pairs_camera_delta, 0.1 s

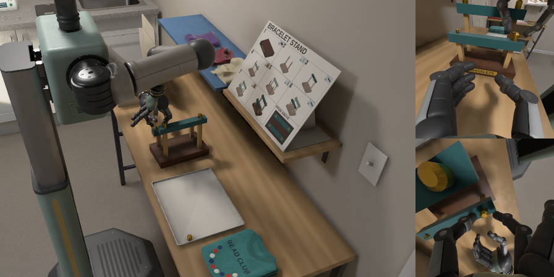R -213 -63 1627, -8 77 63, -99 1 -13, 29, tips 0 -24 145, 23 102 130, 0 23 146, -23 102 130. L -220 -95 1775, 55 70 -45, -82 33 -47, 36, tips 0 28 144, 23 -26 147, 0 -26 146, -23 -26 146. Base. Camera 1113, 3 -79 -61

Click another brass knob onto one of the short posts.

R: position x=+0 y=+5 z=+3 rotation rx=+0.2 ry=+0.6 rz=-0.8 grip=+1 thumb thumb_x=+0 thumb_y=+0 thumb_z=+0 index index_x=+0 index_y=-1 index_z=+1 middle middle_x=+0 middle_y=+0 middle_z=+0 ring ring_x=+0 ring_y=-1 ring_z=+0 | L: position x=+0 y=+0 z=+0 thumb thumb_x=+0 thumb_y=+1 thumb_z=+0 index index_x=+0 index_y=+0 index_z=+0 middle middle_x=+0 middle_y=+0 middle_z=+0 ring ring_x=+0 ring_y=+0 ring_z=+0
